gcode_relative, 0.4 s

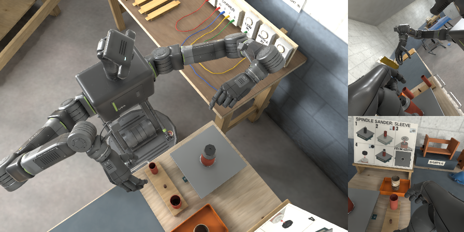R 455 -122 253, 12 48 -87, 97 -24 0, 74, tips 15 2 125, 21 91 126, 4 91 126, -13 92 121, -28 93 108. L 424 240 278, 0 -45 -89, 0 89 -45, 47, tips 15 -4 124, 15 -89 126, 6 -43 74, -10 -41 66, -21 -39 60. Base. Camera 717 -111 1099, -38 21 -90, 57 82 -5

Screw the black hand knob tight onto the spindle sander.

T1 G91 G1 X0.2 Y-0.3 Z-0.1 A0.0 B0.0 C0.0 S74.0
T2 G91 G1 X-0.8 Y-1.3 Z-0.1
